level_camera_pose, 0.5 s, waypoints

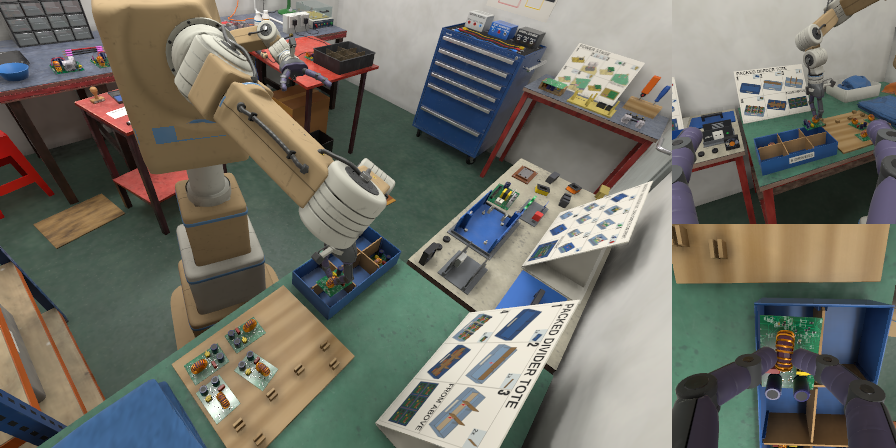R 74 680 486, -3 100 -6, -68 2 73, 10, tips 0 -14 145, 0 13 146. L -41 426 1012, 43 7 -90, -90 1 -44, 126, tips 0 75 146, 0 -74 147. Base. Camera 812, 8 71 70, 99 -12 0
R519670371497600494432502573010t500500500i500500500 L490606503543507410410501456126t500500500i500500500 B500500500

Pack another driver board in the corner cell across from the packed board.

R541670417489599487430502572000t500513495i500479490 L490606503543507410410501457126
